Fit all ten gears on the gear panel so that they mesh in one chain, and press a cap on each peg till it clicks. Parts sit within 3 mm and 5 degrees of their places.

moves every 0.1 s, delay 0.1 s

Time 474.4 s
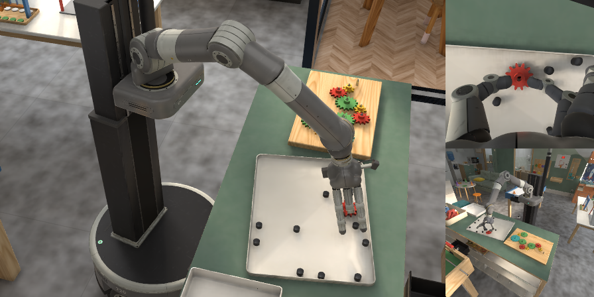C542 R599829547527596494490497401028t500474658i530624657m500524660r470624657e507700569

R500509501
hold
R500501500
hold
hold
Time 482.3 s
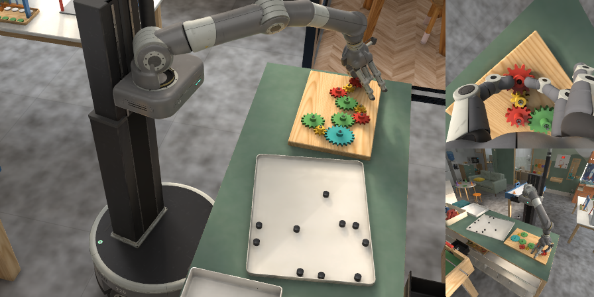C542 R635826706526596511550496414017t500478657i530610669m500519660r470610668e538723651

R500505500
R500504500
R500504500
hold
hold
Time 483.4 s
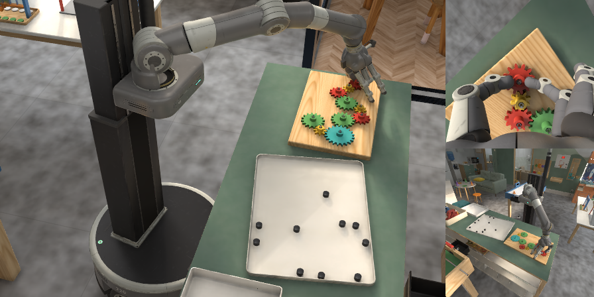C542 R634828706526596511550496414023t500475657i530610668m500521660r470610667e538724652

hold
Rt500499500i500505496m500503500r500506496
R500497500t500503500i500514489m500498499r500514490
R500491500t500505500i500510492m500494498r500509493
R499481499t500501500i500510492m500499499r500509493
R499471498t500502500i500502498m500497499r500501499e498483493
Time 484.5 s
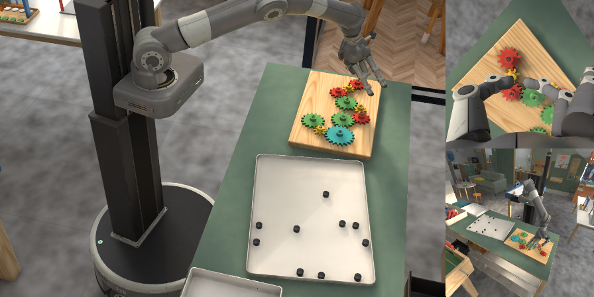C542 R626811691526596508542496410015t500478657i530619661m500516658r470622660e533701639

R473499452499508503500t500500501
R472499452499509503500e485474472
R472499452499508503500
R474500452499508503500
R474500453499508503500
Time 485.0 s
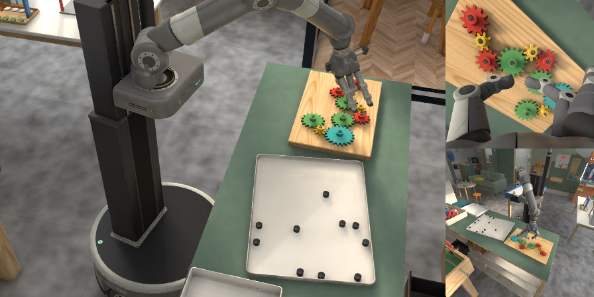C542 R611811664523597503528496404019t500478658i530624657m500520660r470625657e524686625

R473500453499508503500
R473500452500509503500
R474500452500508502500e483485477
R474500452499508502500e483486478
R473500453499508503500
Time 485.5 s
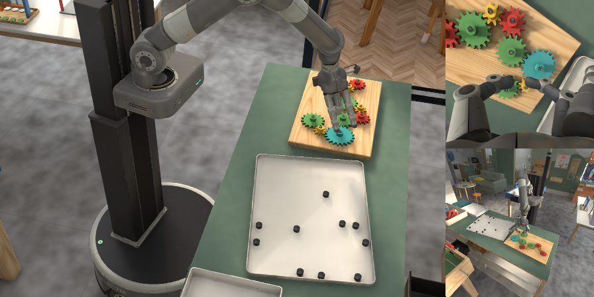C542 R596811638519598499513496401019t500478658i530624657m500520660r470625657e514676613

R473500453500508503500
R473500452500508503500
R473500452500509503500
R474500453500508502500
R474500453500508502500e483493480
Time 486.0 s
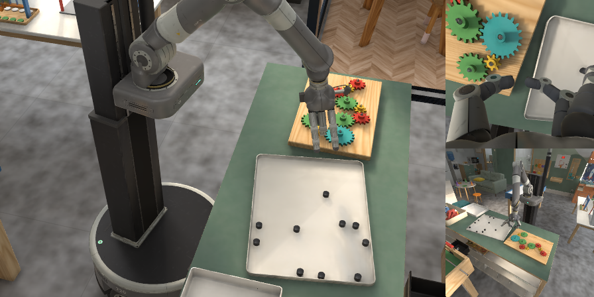C542 R581811612515599496497497400019t500478658i530624657m500520660r470625657e504670604

R473500452500508503500e483495480
R473500452500508503500e483496482
R474500453500508502500e483496483
R473500453500508502500e484497482
R473500452500509503500e484498482
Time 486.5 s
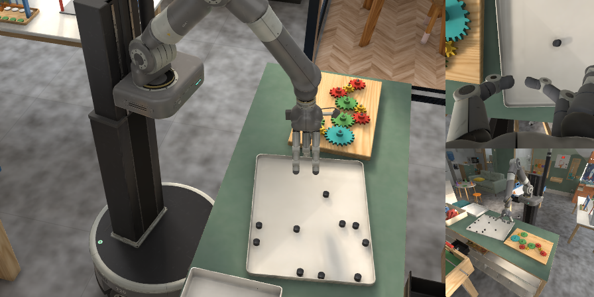C542 R566811586510599495482497402019t500478658i530624657m500520660r470625657e494667593

R473500453500509503500e484499483
R474500453500508502500
R473500452500508502500
R473500452500508502500
R474500453501508502500
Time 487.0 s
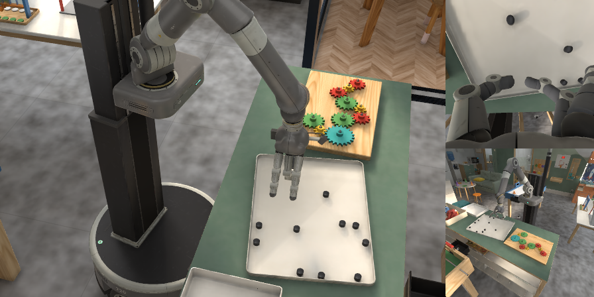C542 R550811560505600494467496406019t500478658i530624657m500520660r470625657e485667584

R474500452501509502500e485505480
R473500452500509502500e485506481
R473501452500508502500
R473503453501508502500
R474506454501508502500
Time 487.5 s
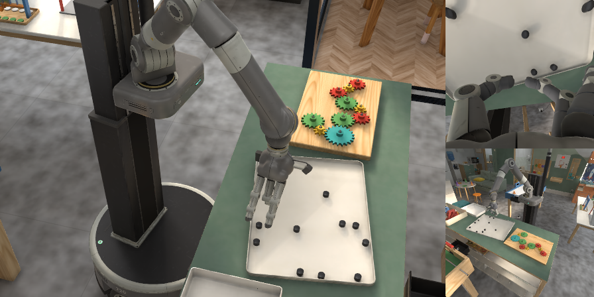C542 R536811533501600496452497412019t500478658i530624657m500520660r470625657e477671573

R475511455501508502500
R478516461500507502500
R483521470500505502500e498518480
R489522481500503501500
R494520490
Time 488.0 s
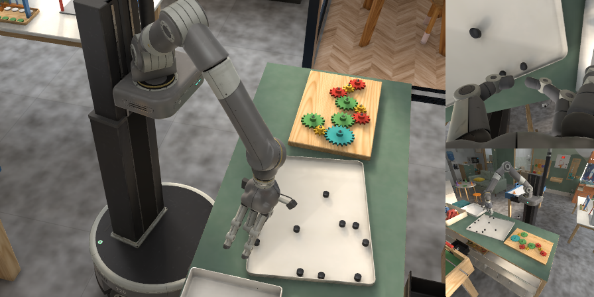C542 R525821515497600498443497418019t500478658i530624657m500520660r470625657e475680562

R498514496499501500500
R499508499
hold
R500500500
hold
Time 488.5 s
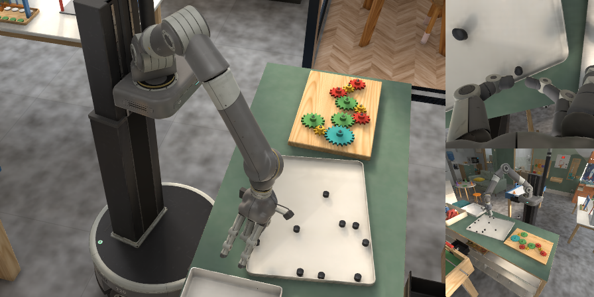C542 R524825513497600497442496419019t500478658i530624657m500520660r470625657e476683560

hold
hold
R500505500
R501511500
R501515500
R500515500
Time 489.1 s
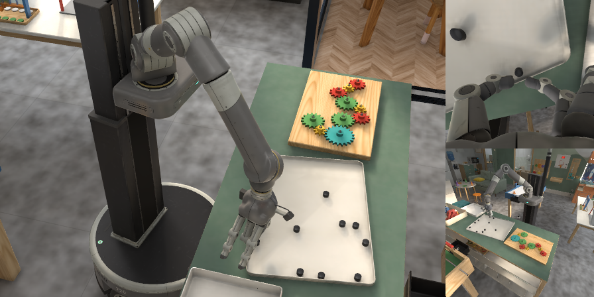C542 R524828513497600497442496419019t500478658i530624657m500520660r470625657e478685559

R500512500
R500508501
R500504500
R500501500
hold
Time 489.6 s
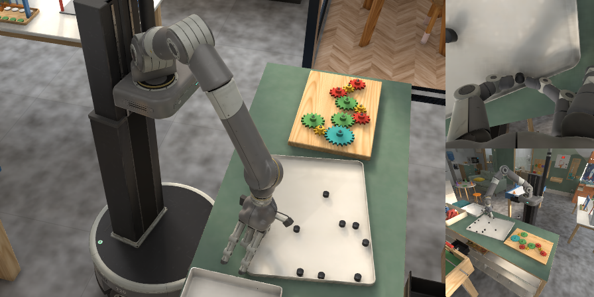C542 R524833513497600497442496419019t500478658i530624657m500520660r470625657e479688558

hold
R500500500t500505500m500496500
R500501500t500506500m500495500
Rm500495500
R500501500t500504500m500495500
Rt500500499i500499501m500497498r500499501
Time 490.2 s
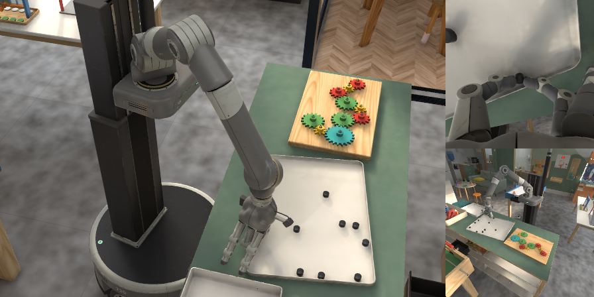C542 R524833514497600497442496419012t500482659i530624657m500517661r470625657e479688558

Rt500502498i500495504m500494497r500495505
Ri500493506r500493506
Rt500503498i500492506m500494497r500493506
R500500500i500492506r500494505
R500495500i500492506r500495504
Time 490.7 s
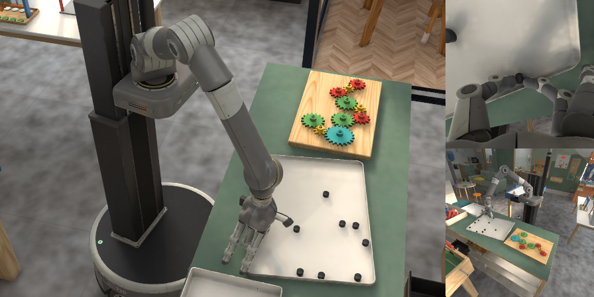C542 R524833514497600497442496419012t500481658i530616664m500516660r470617663e479688558

R500487500
R501476502i500494504r500499501
R502469506e490480512
R507466518
R513467531
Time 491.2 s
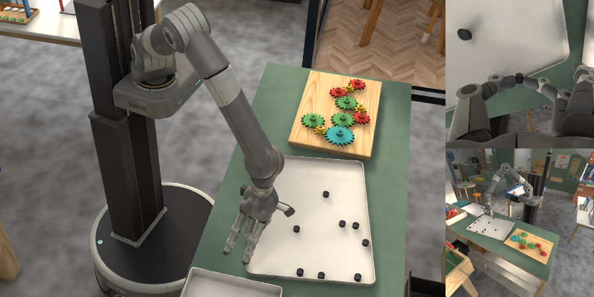C542 R526820517498600497442496419012t500481658i530608669m500516660r470615665e476679564

R518474541
R520484546500501500500
R520492549t500504498i500498502m500493497r500499501e510487522
R521496550i500495503r500498502e511490520
R521498550501501500500t500505497i500493504m500492496r500496503e513493520
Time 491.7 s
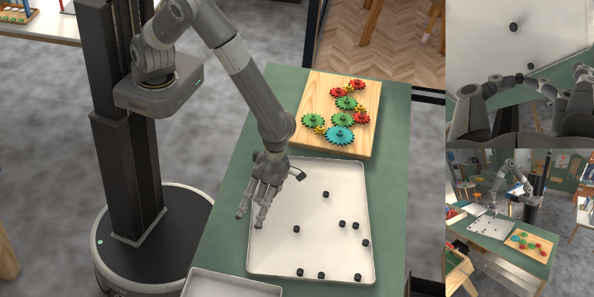C542 R536811542498600496441496419012t500481658i530607670m500516660r470614666e481669578

R521499550e514494520
R521500550i500494503m500491496r500496502e515495519
R521500549i500494503r500497502e516496520
R521500550501501500500e516498520
R521500550i500496502r500495503e515499520
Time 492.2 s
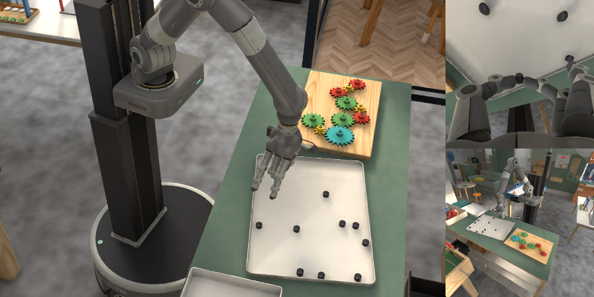C542 R548811570498600497440496420012t500481658i530598675m500516661r470609670e489666589

R521500550i500497501r500496502e515500520
R521500550500500500500e516501520
R521500549500501500500r500497502e516501520
R521500550r500495502e516503520
R521500550e516504520
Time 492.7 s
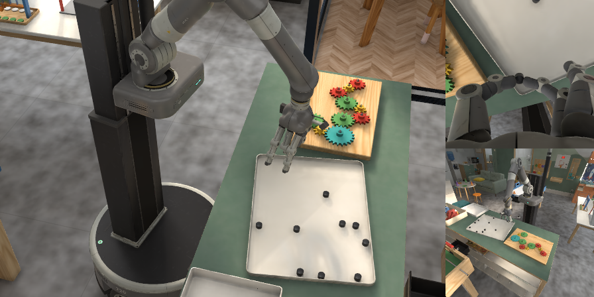C542 R560811597498600497438496421012t500481658i530595676m500516661r470603673e498667601

R521500550e517505520
R521500550500501500500r500496502e517506521
R521500549r500495502e517507521
R521501549
R521502549501501499500
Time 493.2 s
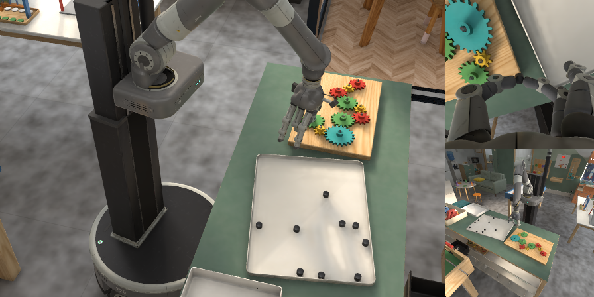C542 R572811625497600497438496422012t500481658i530595676m500516661r470595676e508670613

R520504548
R519506545
R516509539e517515518
R513512531e515515513
R508513519e512513509
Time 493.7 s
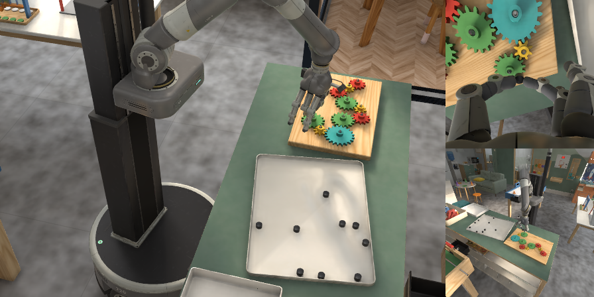C542 R582816647497600497437496422012t500481658i530595676m500516661r470594676e517678624

R504512510e509510506
R502508504e505505503
R500504501e502502500
Re500500499
R499500499500501500500
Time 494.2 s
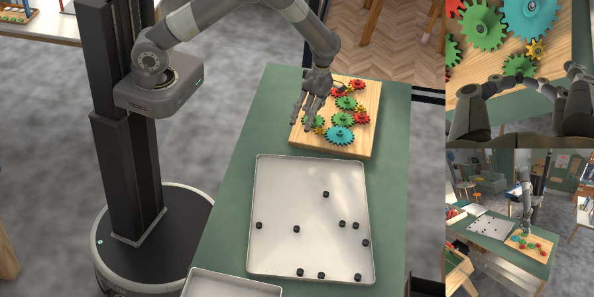C542 R583820650498600498437497422012t500481658i530595676m500516661r470594676e520681625

hold
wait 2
R500501500
R500503499
R500504499
R500505499
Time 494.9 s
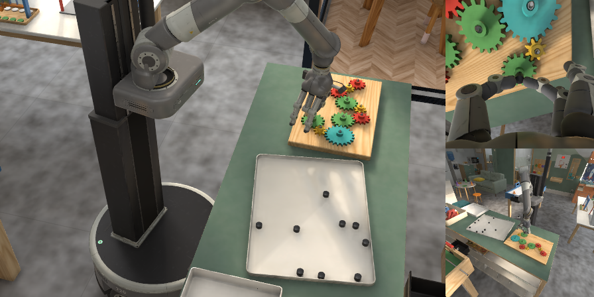C542 R583821650498600497436497423012t500481658i530595676m500516661r470594676e520681625

R500505500
R500505500
R500504500
R499504500
R499506500
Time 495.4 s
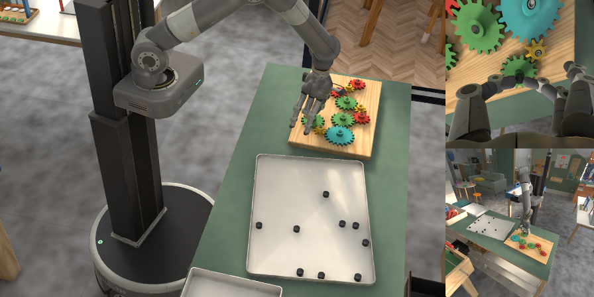C542 R583823650498600497436497423012t500481658i530595676m500516660r470594676e521682626

R500508500
R500508500
R500500500
hold
hold
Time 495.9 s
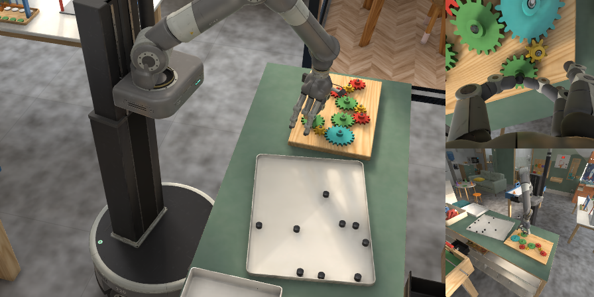C542 R583823650498600497436496423012t500481658i530595676m500516660r470594676e521682626

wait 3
R500499500t500503499m500495498
R500498500t500501500m500499500
Rt500499500m500502500
Rt500497500m500503500
hold
Ri500505497m500503500r500506497
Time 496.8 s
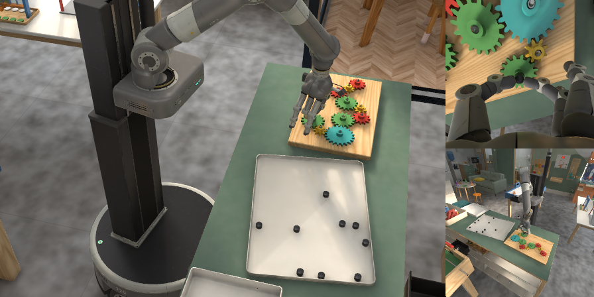C542 R583823650498600497436497423016t500479658i530595676m500518660r470594676e521682626

R500499500i500517491r500518491
R500494500i500520488r500520489
R499487499i500517489r500519488
R497481492i500513491r500513490
R496478481r500510492
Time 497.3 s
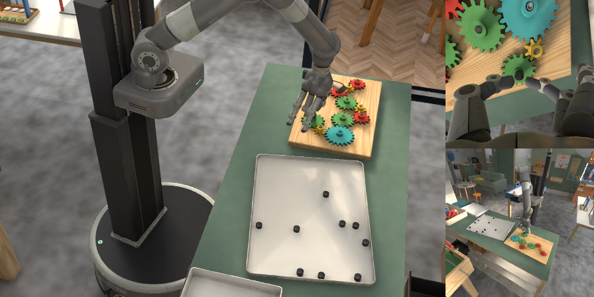C542 R582817649498600497436497423019t500478658i530616663m500520660r470617663e518679625

R493481467i500506496r500507494
R491487456i500505496
R489493449e487491474
R489496448r500501499e488493473
R489498447e488495475
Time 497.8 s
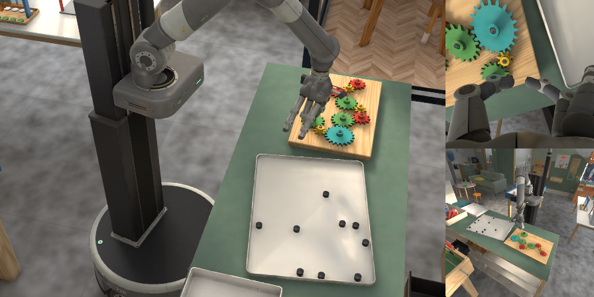C542 R577811625498600498436497423019t500478658i530624657m500520660r470624657e510672613

R488500448e489497477
R489500448e489498477
R489499447e489499477
R489500447e489500477
R489500448e490501478
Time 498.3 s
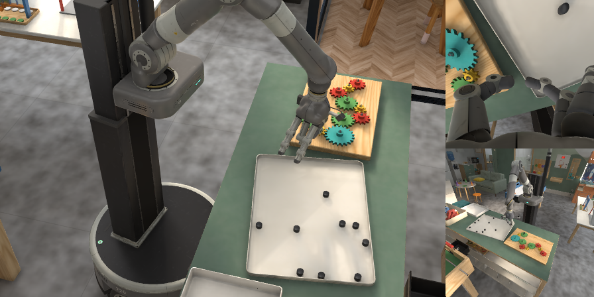C542 R571811596498600498436497423019t500478658i530624657m500520660r470624657e503671600

R489500448e490502478
R488500447e490503478
R488500447e490504478
R489500448499500500500e490506478
R489500448e491507478
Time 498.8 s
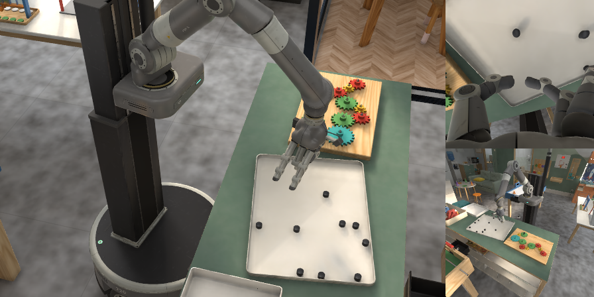C542 R565811567498600497437497423019t500478658i530624657m500520660r470624657e498673588

R489501448e491508478
R489502448
R489505448
R489509451
R490514455
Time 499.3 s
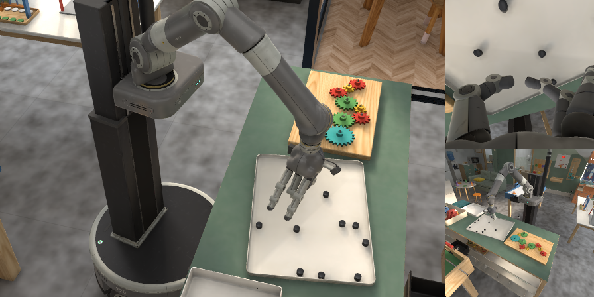C542 R558813539498600497437496423019t500478658i530624657m500520660r470624657e494679575

R492519464
R495522474
R497521486e502516487
R498516494
R499509498
